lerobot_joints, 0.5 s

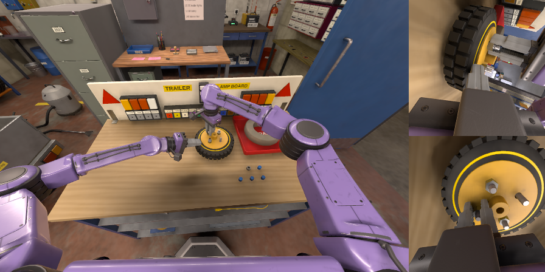R joints 95 9 83 58 -49 -106 135, 604 -37 73, 0 0 -100, -81 -59 0, 16. L joints 79 52 82 108 -50 -13 42, 540 23 67, 37 -85 -36, 15 -33 93, 0. Torso joints 735. Base. Head -1 48. Camera 126 -2 569, 67 -1 -74, -1 -100 0
{"right_j1.pos": 95.0, "right_j2.pos": 9.3, "right_j3.pos": 83.0, "right_j4.pos": 57.6, "right_j5.pos": -49.0, "right_j6.pos": -106.1, "right_j7.pos": 135.2, "right_grip.pos": 17, "left_j1.pos": 79.3, "left_j2.pos": 52.4, "left_j3.pos": 81.6, "left_j4.pos": 107.9, "left_j5.pos": -50.2, "left_j6.pos": -13.2, "left_j7.pos": 42.4, "left_grip.pos": 0, "t1.pos": 734.6, "forward.pos": 0.0, "left.pos": 0.0, "turn_left.pos": 0.0, "pan.pos": -0.8, "tilt.pos": 48.1}

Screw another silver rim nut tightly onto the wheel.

{"right_j1.pos": 94.7, "right_j2.pos": 8.8, "right_j3.pos": 83.3, "right_j4.pos": 56.7, "right_j5.pos": -49.3, "right_j6.pos": -105.9, "right_j7.pos": 134.7, "right_grip.pos": 33, "left_j1.pos": 79.5, "left_j2.pos": 51.9, "left_j3.pos": 80.9, "left_j4.pos": 107.1, "left_j5.pos": -50.4, "left_j6.pos": -13.4, "left_j7.pos": 42.8, "left_grip.pos": 0, "t1.pos": 734.3, "forward.pos": 0.0, "left.pos": 0.0, "turn_left.pos": 0.0, "pan.pos": -0.8, "tilt.pos": 48.0}
